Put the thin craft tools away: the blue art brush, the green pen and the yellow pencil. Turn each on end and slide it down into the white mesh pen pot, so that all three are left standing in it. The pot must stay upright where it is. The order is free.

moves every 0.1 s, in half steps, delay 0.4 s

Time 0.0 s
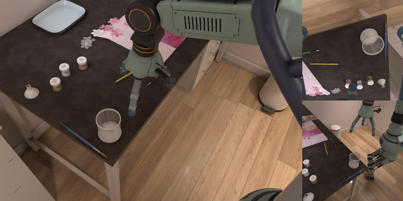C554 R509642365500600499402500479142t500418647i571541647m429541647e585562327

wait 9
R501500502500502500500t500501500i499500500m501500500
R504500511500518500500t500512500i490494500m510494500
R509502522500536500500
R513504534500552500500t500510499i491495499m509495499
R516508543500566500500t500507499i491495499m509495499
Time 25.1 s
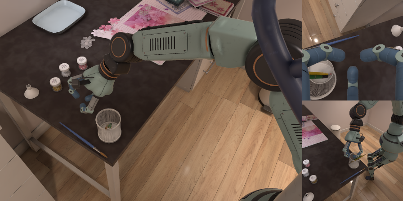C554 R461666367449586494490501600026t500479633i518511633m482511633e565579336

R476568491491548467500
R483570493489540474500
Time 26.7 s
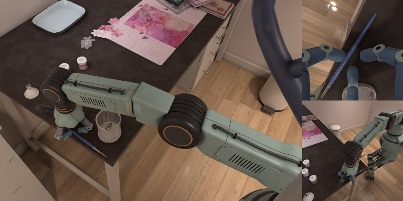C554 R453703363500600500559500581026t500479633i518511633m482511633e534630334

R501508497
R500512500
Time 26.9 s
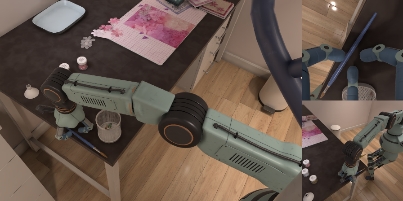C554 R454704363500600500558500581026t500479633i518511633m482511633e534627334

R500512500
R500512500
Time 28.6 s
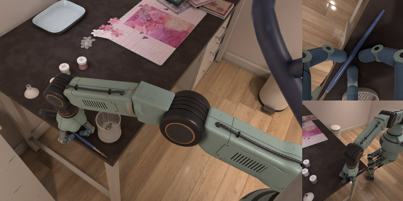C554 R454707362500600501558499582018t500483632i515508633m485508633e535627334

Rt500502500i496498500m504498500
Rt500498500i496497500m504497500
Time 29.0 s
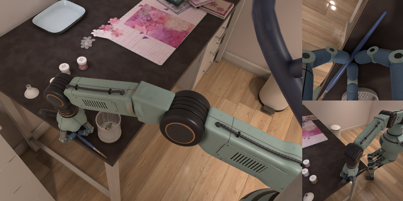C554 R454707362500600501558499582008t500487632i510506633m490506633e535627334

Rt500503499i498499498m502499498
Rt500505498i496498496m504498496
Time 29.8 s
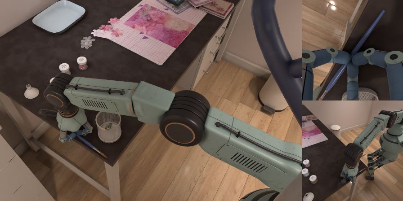C554 R454707362500600501558499582003t500487632i507504633m493504632e535627334

R495430472511480520500
R495416466513470527500
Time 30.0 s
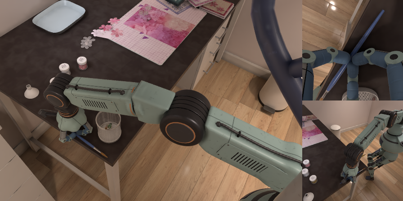C554 R454705361498600502556500583003t500487632i507504633m493505633e536621333

R500408462516462535500
R503404457515456539500
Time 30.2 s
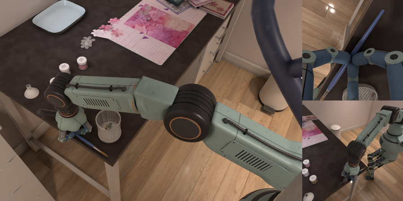C554 R454699360493600505552500586003t500487632i507504633m493505633e538613332

R505408458510452543500
R507418464506450544500
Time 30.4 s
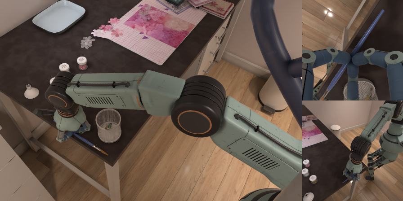C554 R453690356482598508542500591003t500487632i507504633m493505633e543600329

R510428472503454541500
R512442479501460535500
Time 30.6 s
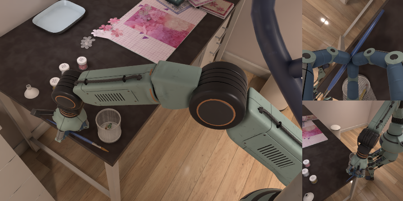C554 R452682353470595510531500595003t500487632i507504633m493505633e551587327

R510452484497462530500
R509456489495462529500
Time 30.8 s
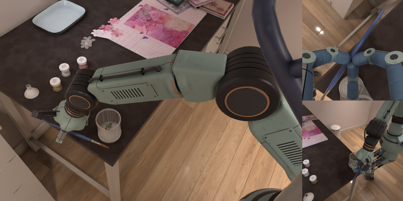C554 R452673348454588506514500599003t500487632i507504633m493505633e560578326

R511454490492458532500
R516450491487452538500
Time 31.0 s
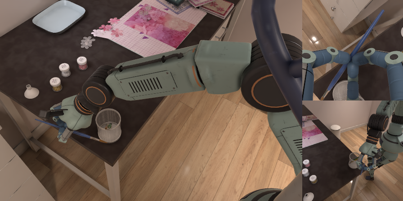C554 R453665345441581498497500600003t500487632i507504633m493505633e566573326

R518450496483448539500
R522452503480446536500
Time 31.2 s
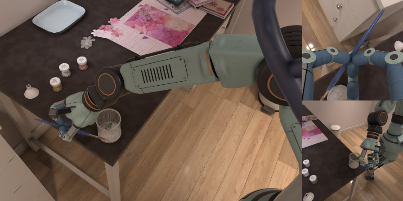C554 R454660343433574489484500599003t500487632i507504633m493505633e570571328

R528460514479446532500
R534468527478446528500
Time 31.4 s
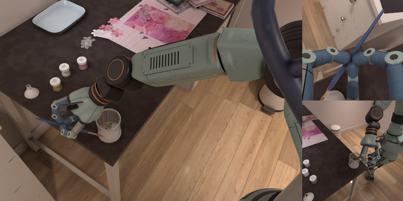C554 R456653341426561471464500593003t500487632i507504633m493505633e572571331

R538480540478452522500
R541492548482458514500
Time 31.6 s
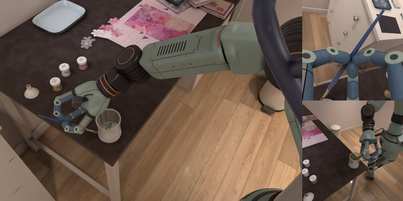C554 R458648341425552458451500587003t500487632i507504633m493505633e572573336

R538500546488468508500
R531504538491478505500
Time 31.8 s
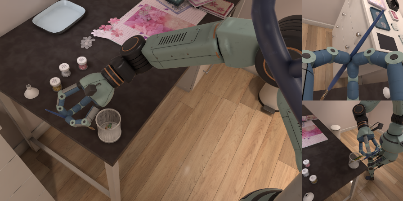C554 R461644343430540441435500576003t500487632i507504633m493505633e570579342

R520504523495488504500
R508504510
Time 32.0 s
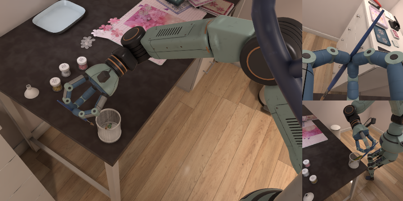C554 R467641348441528425421500562003t500487632i507504633m493505633e567586349

R501502502500498500500
hold
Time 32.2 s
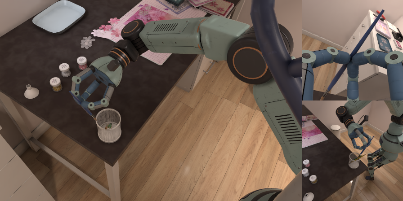C554 R470641352446526420417500556003t500487632i507504633m493505633e566591353

hold
R497508499
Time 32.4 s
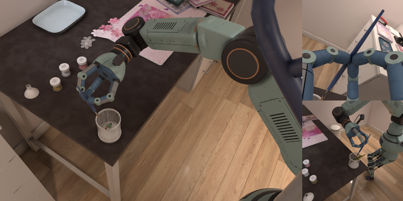C554 R472641354448524418415499553003t500487632i507504633m493505633e565593354

R494522496499500498500
R496540499
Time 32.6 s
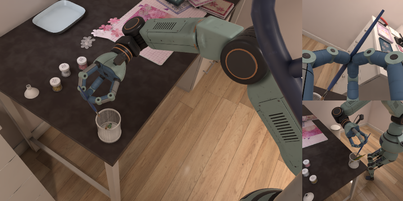C554 R472641354449524418415499553003t500487632i507504633m493505633e565593354

R500554506
R506564513
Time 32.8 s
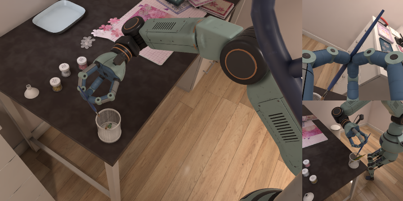C554 R471642354449524418415499553003t500487632i507504633m493505633e565593354

R509576516
R509572516
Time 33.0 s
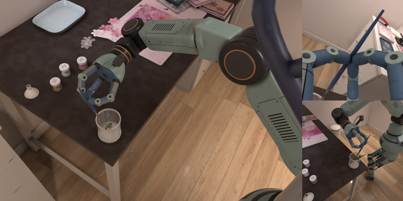C554 R471645353449524417415500553003t500487632i507504633m493505633e564595355

R506562513
R505546509
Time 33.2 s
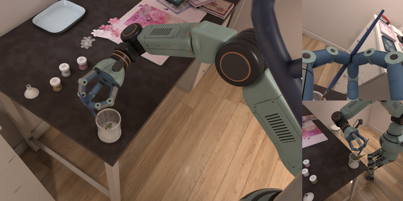C554 R471651354449524417415500553003t500487632i507504633m493505633e563599357

R504534507
R503518503
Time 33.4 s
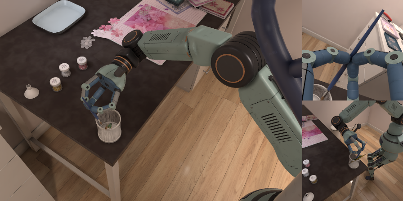C554 R472659356449524417415500553003t500487632i507504633m493505633e562603359

R501508502
hold
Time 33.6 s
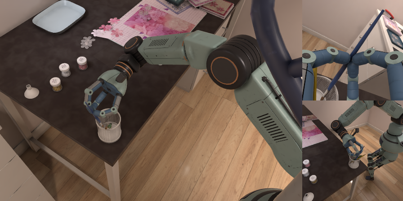C554 R473665357449524417415500553003t500487632i507504633m493505633e561606360

R500500500
hold
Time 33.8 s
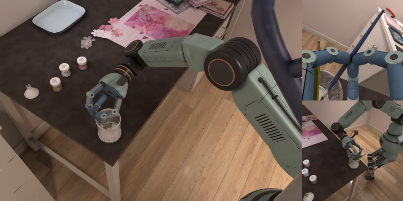C554 R473668358449524417415500553003t500487632i507504633m493505633e561608361

Rt500501500i499499499m501499499
R500498500t500489507i511506506m489506506
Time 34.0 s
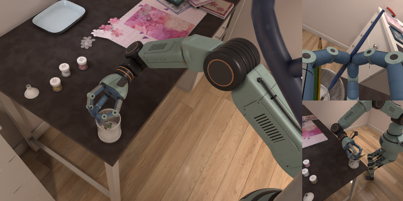C554 R473669358449524418415500553003t500487632i507504633m493505633e561608361

R500496500t500476510i525514510m475513510
Rt500474509i527515510m473515510
R503494503
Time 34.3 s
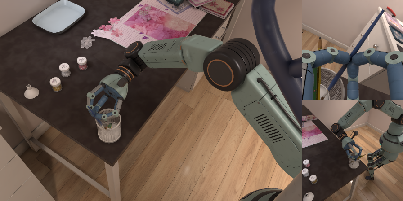C554 R473669358449524418415500553003t500487632i507504633m493505633e561608361

R508486512
R514476525i504502500
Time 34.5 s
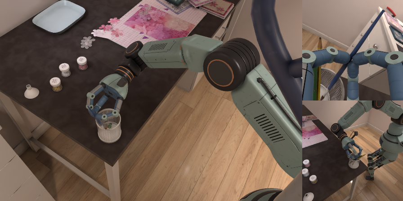C554 R473668358449524418415500553025t500477639i516510638m484510638e561608361

R522468535
R530460547t500499500
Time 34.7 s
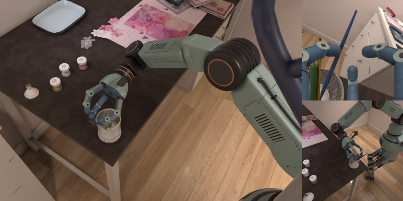C554 R473668358449524418415500553059t500461643i532518643m468518643e561607361

R538456559
R540456563
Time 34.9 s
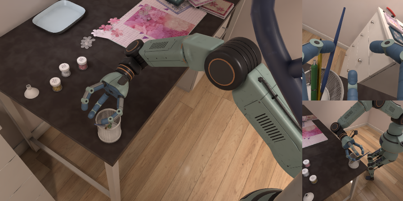C554 R475665361449524418415500553064t500460644i535520644m465520643e562607361

R538460559
R531470549
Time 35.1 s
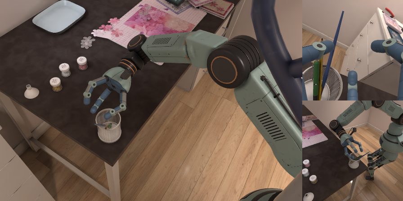C554 R478661366449524418415500553066t500459643i536520643m465520643e564606363

R523478537
R514488523500500500500
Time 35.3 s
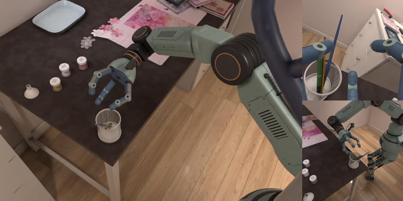C554 R481657371449524418415500553066t500459644i536520643m465520643e567606365

R507496508
hold
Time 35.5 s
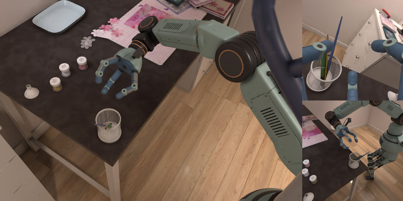C554 R486653378449524418415500553066t500459644i536520643m465520643e569606367

hold
hold
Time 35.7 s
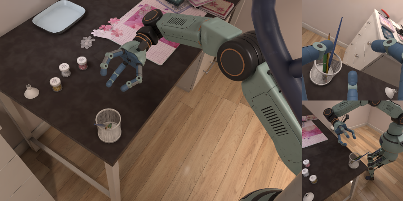C554 R487651381449524418415500553066t500459644i536520643m465520643e570607368

hold
hold
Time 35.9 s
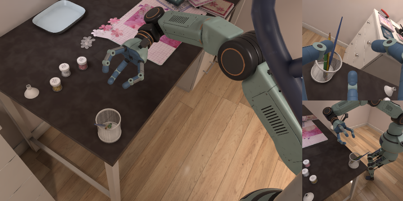C554 R488651381449524418415500553066t500459644i536520643m465520643e571607368

hold
hold
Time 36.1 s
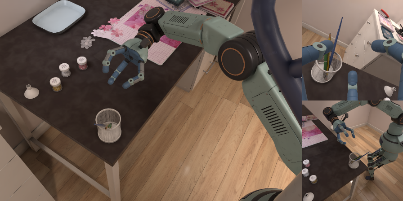C554 R488651381449524418415500553066t500459644i536520643m465520643e571607368

hold
hold
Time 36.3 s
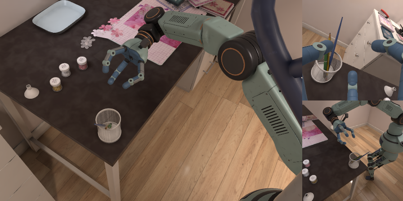C554 R488651381449524418415500553066t500459644i536520643m465520643e570607368

hold
hold
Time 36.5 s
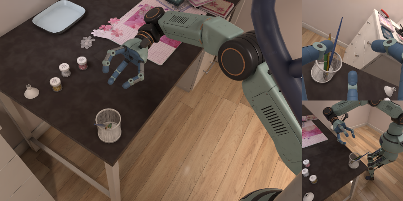C554 R488651381449524418415500553066t500459644i536520643m465520643e570607368

hold
hold
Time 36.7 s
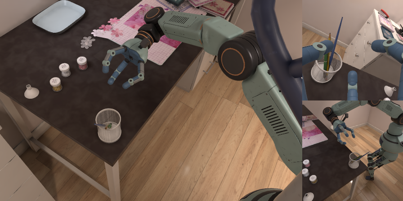C554 R488651381449524418415500553066t500459644i536520643m465520643e570607368

done
